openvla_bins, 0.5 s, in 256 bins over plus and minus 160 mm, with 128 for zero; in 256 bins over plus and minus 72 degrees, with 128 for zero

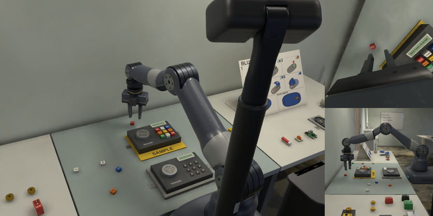R -125 34 1429, -4 85 53, 98 14 -15, 34. Base. Camera 869, 5 -84 -54

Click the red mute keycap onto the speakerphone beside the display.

118 135 144 128 121 124 79 128 128 128
